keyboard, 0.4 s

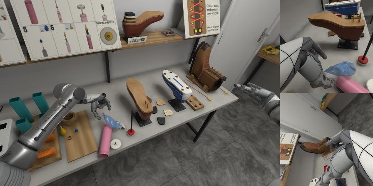R 479 360 483, -48 12 87, 83 37 41, 104, tips 9 -10 133, 25 112 135, 7 113 135, -11 113 131. L -147 609 501, 36 91 -20, -49 0 -87, 40, tips 12 -12 134, 16 -89 135, 7 -47 80, -11 -43 71. Base. Camera 713, 5 67 74, 100 -7 0

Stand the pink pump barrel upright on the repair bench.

L> d8 f22 s5
